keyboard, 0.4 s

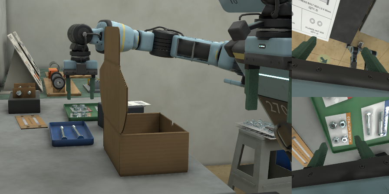R -220 243 1575, 0 100 -1, 97 0 22, 66. L 215 140 783, 0 100 0, -35 0 94, 110. Base. Camera 320, 0 15 99, 100 -1 0

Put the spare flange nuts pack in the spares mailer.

R> a3 f42 w27 e4 x5
